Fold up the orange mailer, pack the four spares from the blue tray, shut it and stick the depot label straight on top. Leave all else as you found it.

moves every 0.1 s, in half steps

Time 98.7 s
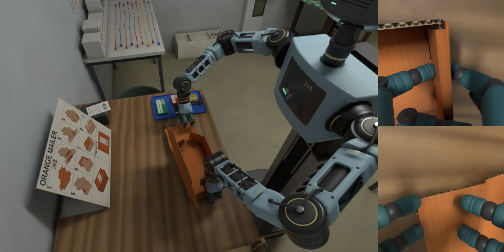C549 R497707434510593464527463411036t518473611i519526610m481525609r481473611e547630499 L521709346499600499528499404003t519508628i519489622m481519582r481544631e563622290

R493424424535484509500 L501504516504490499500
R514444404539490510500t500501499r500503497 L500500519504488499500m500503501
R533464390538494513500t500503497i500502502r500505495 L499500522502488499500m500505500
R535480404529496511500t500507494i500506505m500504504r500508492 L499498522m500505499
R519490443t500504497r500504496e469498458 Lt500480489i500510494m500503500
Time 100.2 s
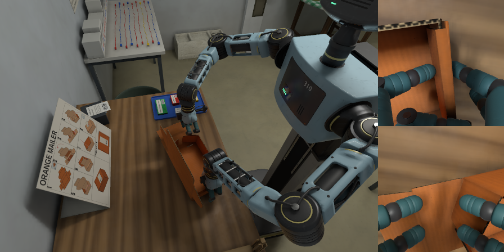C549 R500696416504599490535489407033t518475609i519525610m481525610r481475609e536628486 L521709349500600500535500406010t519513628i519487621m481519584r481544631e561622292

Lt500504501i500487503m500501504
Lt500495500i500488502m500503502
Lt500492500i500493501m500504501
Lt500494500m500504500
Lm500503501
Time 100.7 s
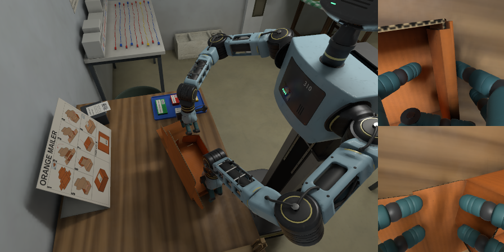C549 R500696416504599490535489407033t518475609i519525610m481525610r481475609e536628486 L521709349500600500535500406030t519517630i519471625m481523582r481544631e561622292

Lm500501504
Lm500498506
Lm500496507
Lm500496506
Lm500495505
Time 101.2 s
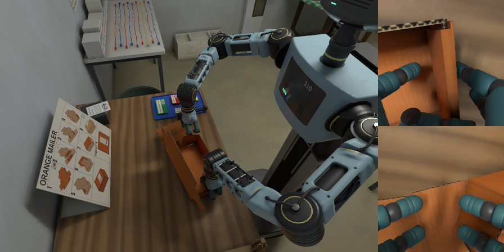C549 R500696416504599490535489407033t518475609i519525610m481525610r481475609e536628486 L521709349500600500535500406028t519516629i519471625m481522583r481544631e562622292

hold
Lm500496506
Lm500497507
Lm500499507
Lm500501505
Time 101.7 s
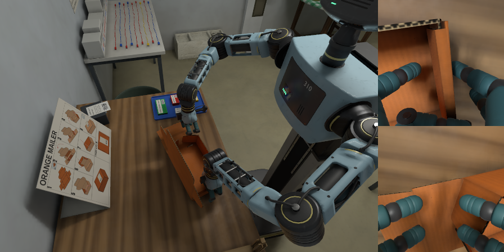C549 R500696416504599490535489407033t518475609i519525610m481525610r481475609e536628486 L521709349500600500535500406028t519516629i519471625m481519584r481544631e562622292

L503504501500498500500m500502503
L499504504500494500500m500503502
L497504509500490500500m500503501
L496502512502486499500m500502502
L494502515502486499500m500501505
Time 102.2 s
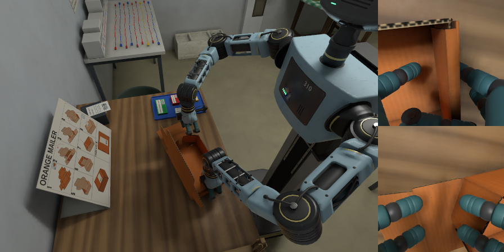C549 R500696416504599490535489407033t518475609i519525610m481525610r481475609e536628486 L520709350500600499539500408029t519516630i519471625m481523582r481544631e561623293

L492502515502484499500m500498507
L492502515500486500500t501497499m500496509
L496506512t501493498
L498510507t501489497m500496509
Lt500486496m500496509
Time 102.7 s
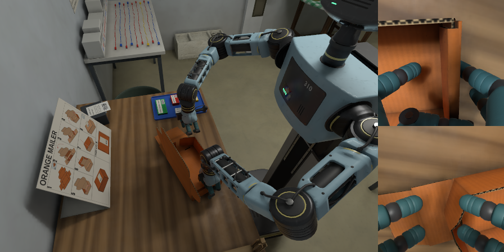C549 R500696416504599490536489407033t518475609i519525610m481525610r481475609e536628486 L519709353500600499546499411030t520518630i519471625m481521583r481544631e559624296

L501510502t500485495
hold
hold
hold
Lt499503502i500504502m500502503
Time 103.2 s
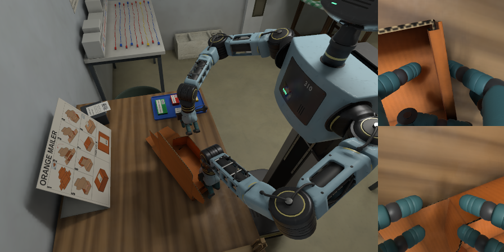C549 R500696416504599490535489407033t518475609i519525610m481525610r481475609e536628486 L519709353500600499546499411023t520510629i519471625m481519582r481544631e559624296

Lt499486496i500505502m500503501
Lt499486496i500509499m500504500
Li500513496
Li500513496m500502504
Lt499493498i500512496m500499507
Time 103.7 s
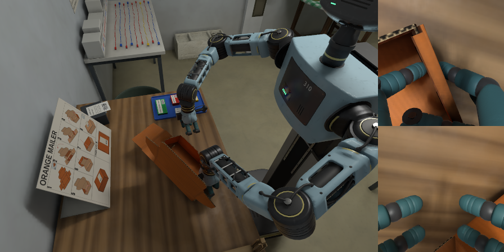C549 R500696416504599490535489407033t518475609i519525610m481525610r481475609e536628486 L519710353500600499546499411007t519501627i519478625m481523580r481544631e559624296

Lt499492497i500512495m500496510
Lm500496510
Lm500496510
hold
hold
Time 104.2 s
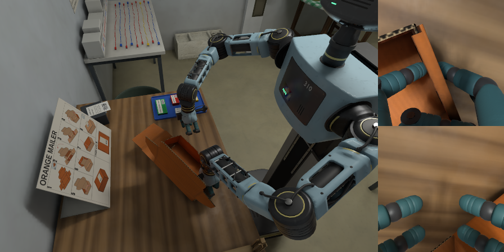C549 R500696416504599490535489407033t518475609i519525610m481525610r481475609e536628486 L519710353500600499547499412006t518500628i519478625m481522581r481544631e559624296

R499456509 L501500502499502496500
R497420516 L499498503495504491500
R497420516 L497496499490512489500
R499450511 L500496494487518485500
L502496487487528485500
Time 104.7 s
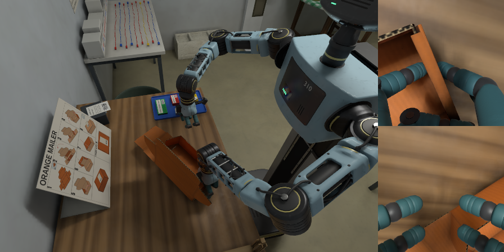C549 R499686418503599490535489407033t518475609i519525610m481525610r481475609e536624489 L519709353505600495542493410006t518501628i519478625m481521582r481544631e557624299

L504498482487534485500
R502496499 L507498477488538489500
R504500499 L509500476488540489500
R508514493497502499500 L509500476489540491500e491488510
R516528486493502498500 L509500476487540492500
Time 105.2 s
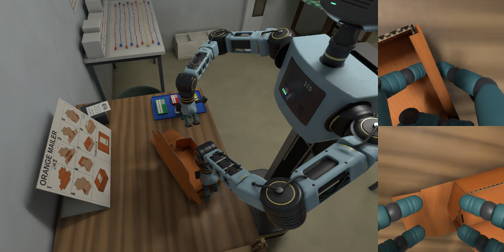C549 R499685418504599490535489407033t518475609i519525610m481525610r481475609e536624489 L520709349510598484518482403006t518501629i519479625m481521583r481544631e555622301

R521542480491502497500 L508500478487538494500
R522546478488504496500 L507500483487534492500
R524548477488504496500 L504500488487524494500
R523546480488504496500 L504500494487516494500
R518534485
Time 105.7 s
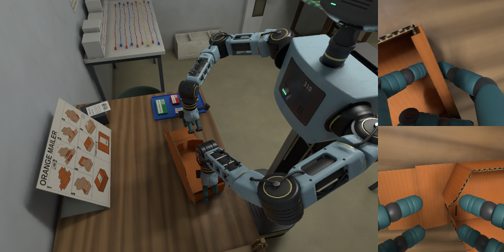C549 R503694414506598483533482407033t518475609i519525610m481525610r481475609e538628489 L521709345509596473497473404006t518501629i519479625m481521584r481544631e553621304

hold
hold
R503500497498500501500
L502500499499500498500
hold
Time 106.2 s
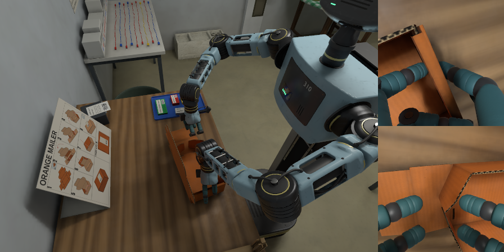C549 R504697412507598480532479408033t518475609i519525610m481525610r481475609e538630489 L521709345510595471496471404006t518501629i519479624m481521584r481544631e553621305

hold
hold
hold
hold
R504498501
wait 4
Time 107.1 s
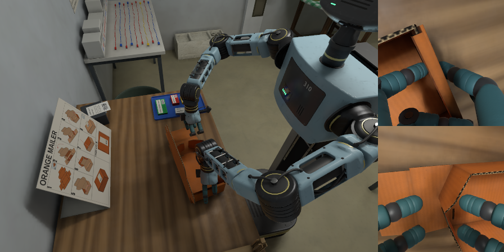C549 R505697413507598480532479408033t518475609i519525610m481525610r481475609e538630489 L521709345510595470496471404006t518501629i519479624m481521584r481544631e553621305

Lt500513501i500491500m500501500r500490500
Lt500511500i500489502
Lt500509498i500487502
Lt500514501i500488501
Lt500515502i500494500m500499500
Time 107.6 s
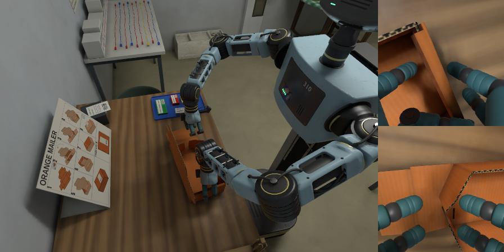C549 R505697413507598480532479408033t518475609i519525610m481525610r481475609e538630489 L521709345511595471495471404036t518518629i519466626m481522584r481535631e553621305

Lt500511503i500498500
Li500501501
L502498499t500503501i500502503
Li500504503
Lt500502500i500503502
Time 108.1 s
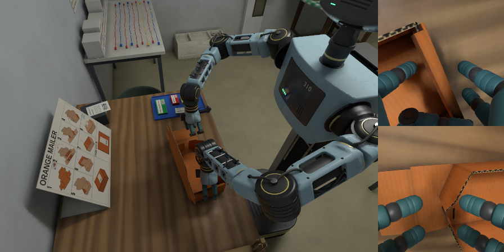C549 R505697413507598480532479408033t518475609i519525610m481525610r481475609e538630489 L521709345511595471495471404043t518527631i519467628m481521584r481534631e553621305

Lt500502500i500500502
Li500499502
Li500498502
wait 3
L504500499
L505500496
hold
hold
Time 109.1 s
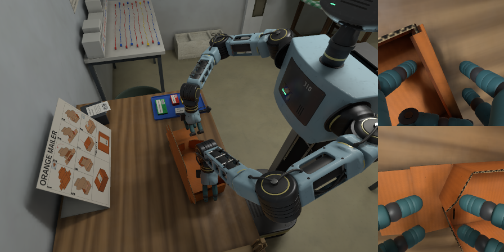C549 R505697413507598480532479408033t518475609i519525610m481525610r481475609e538630489 L521709345511595471495471404046t518528631i519466631m481521584r481534631e553621305

Lm500501500
Lm500501501
hold
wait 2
L502458499501498502500m500500501
L503422501503494503500m500499501
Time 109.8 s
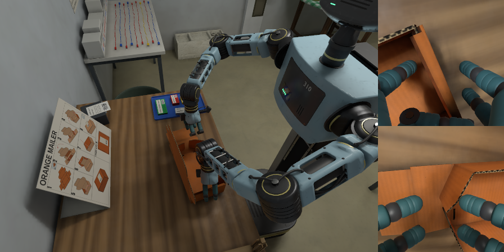C549 R505697413507598480532479408033t518475609i519525610m481525610r481475609e538630489 L521706345510595471496471404046t518528631i519466631m481522585r481534631e553620304

L502412506509484508500
L501428508515474512500m500499500
L500452513522466516500m500500499e522478459
L499470517525464517500e520488466
L494484532528464516500
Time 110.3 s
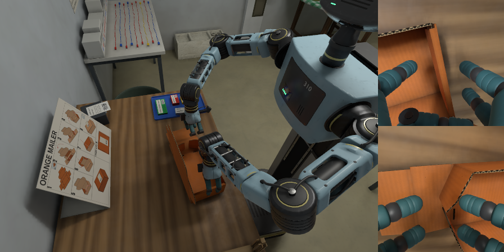C549 R505697413507598480532479408033t518475609i519525610m481525610r481475609e539629489 L521694348506598484516483403046t518528631i519466631m481521585r481534631e556614297

R503502495 L489498548530466515500
R501516472504498501500 L482518565532470513500
R500532449507498502500 L479542570531476511500
R500548449 L482570554526484508500
R502558463 L490590533519492506500
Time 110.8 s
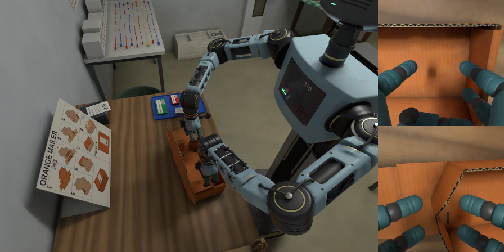C549 R504702406507598483533482407033t518475609i519525610m481525610r481475609e536632483 L517701359500600503533503406046t518528631i519466631m481521585r481534631e557620297

R504564482e495522472 L497592516
R506562494501500502500 L502582506e502540518
R504546499 L503568503e501530516
R503526497 L504554501e499522515
R511512475491500499500 L504536499501500502500
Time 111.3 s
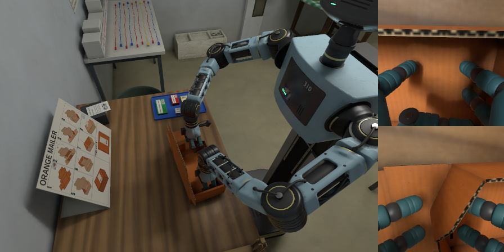C549 R505711405506598483533482407033t518475609i519525610m481525610r481475609e535636479 L516715361498600506534506406047t518528631i519466631m481521585r481534631e557627301

R519506451479500494500 L502520499
R525504430472500491500
R525502424466500488500 Lt501500500r500499501
R526498426466500488500
R528496434469500489500 Lt501501501r500499502
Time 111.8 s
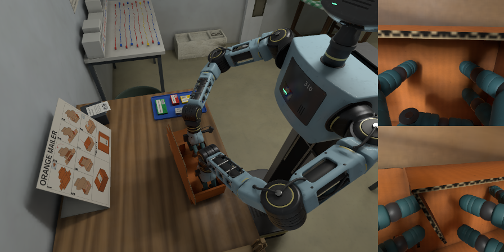C549 R510712392513593465532463413034t518475609i519525610m481525610r481475609e536640476 L516715361498600505534505406046t519528631i519466631m481521585r481534631e556627302

R533496449 Lr500498502
R531494466t500500501 Lt501501502r500497502
R508484497500500500500
R479470526508500506500
R455450555515502514500 Lt500501499r500501499
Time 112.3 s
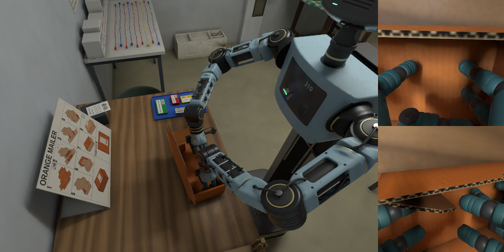C549 R512709389513591462531459414034t518475610i519525610m481525610r481475609e537641476 L516715361498600504534505406046t519527632i519466631m481521585r481533632e556627302

R443436570523504524500 Lt500502499
R424436568522506535500 Lt500503499r500502499
R410452551520506542500 Lr500502500
R406492523515506544500e488480496 L503514497r500501501
R417530498507506540500 Lt500501502r500500502
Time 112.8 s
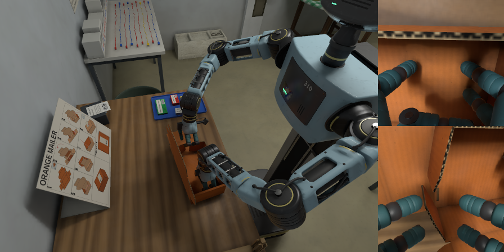C549 R496701399490596473536478409034t518475610i519525610m481525610r481475609e536634481 L516716361498600505534505406047t519529630i519466631m481521585r481535630e556628302

R447554475497504528500
R480562460486502515500
R508546442476498504500 Lt500500501r500499501
R523526429469496496500
R524508422465496491500
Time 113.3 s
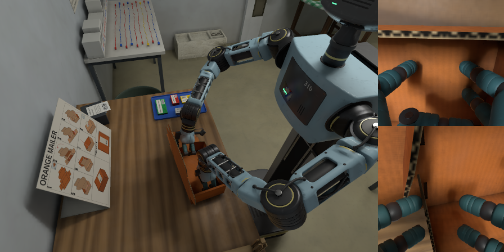C549 R493710390484591462537470412034t518475610i519525610m481525610r481475609e536639476 L516715361498600505534505406046t519528631i519466631m481521585r481534631e556627302

R521500423467496490500 Lr500500501
R509498432474496492500 Lr500500502
R500496449 Lt500501501
R498486488495498497500
R502472531503498497500
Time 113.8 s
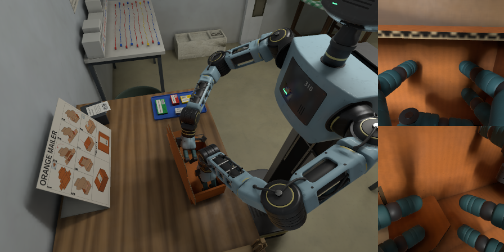C549 R495708380489586450537457417034t518475610i519525610m481525610r481475609e536642472 L516715361498600504534505406046t519528631i519466631m481521585r481534631e556627302

R501452567512498492500
R498436594516498484500r500500501
R498438613520496477500
R501450628520494470500t500500499e508448561
R500474639518492471500
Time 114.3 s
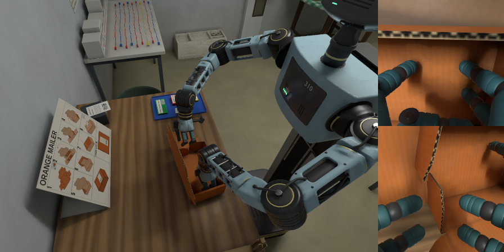C549 R495698400500591460534462414034t518475610i519525610m481525610r481475610e537634483 L516715361498600504534505406046t519528631i519466631m481521585r481534631e556627302

R496498645516492473500r500500499
R491524644512494479500
R487546637509496484500
R480570623
R476586603
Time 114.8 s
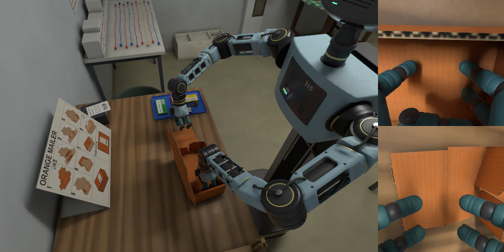C549 R492705427512593466532464413034t518475609i519525610m481525610r481475609e542631492 L516715361498600504534505406046t519528631i519466631m481521585r481534632e556627302

R481586570
R489574537
R496562514
R500552500
R501536497
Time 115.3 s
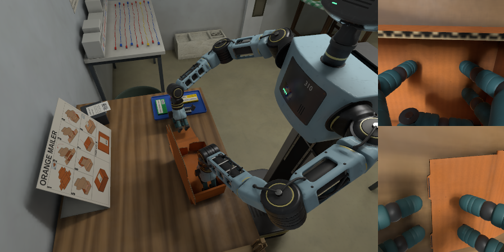C549 R490719434513593466532464413034t518475609i519525610m481525610r481475609e542636490 L516715361498600504534505406046t519528631i519466631m481521585r481534632e556627302

hold
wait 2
R501504497t500499501r500499501
hold
R503498497t500499502r500499502
R509466489502502499500e499480515
